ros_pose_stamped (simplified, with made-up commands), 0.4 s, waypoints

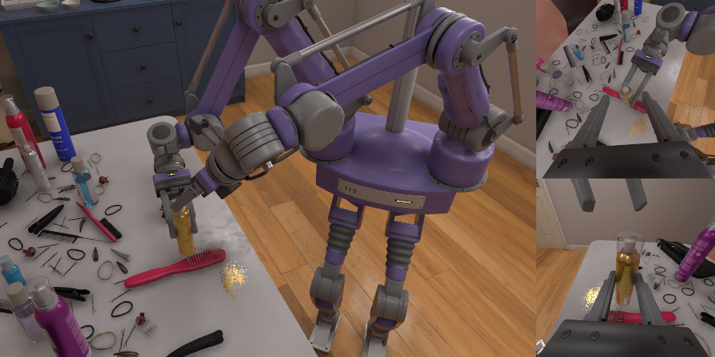R 421 -369 138, 74 57 -34, 61 -79 0, 33. L 430 -335 247, -17 -63 -75, -97 26 0, 60. Camera 951 10 767, -74 -27 -62, -34 94 0
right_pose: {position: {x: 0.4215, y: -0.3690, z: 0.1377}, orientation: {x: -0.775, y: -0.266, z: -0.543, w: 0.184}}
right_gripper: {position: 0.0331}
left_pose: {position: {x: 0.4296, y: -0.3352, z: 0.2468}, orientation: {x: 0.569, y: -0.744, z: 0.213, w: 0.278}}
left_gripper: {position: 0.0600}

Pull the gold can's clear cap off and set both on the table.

right_pose: {position: {x: 0.4216, y: -0.3691, z: 0.1377}, orientation: {x: -0.775, y: -0.265, z: -0.543, w: 0.184}}
right_gripper: {position: 0.0232}
left_pose: {position: {x: 0.4215, y: -0.3652, z: 0.2130}, orientation: {x: 0.569, y: -0.744, z: 0.213, w: 0.278}}
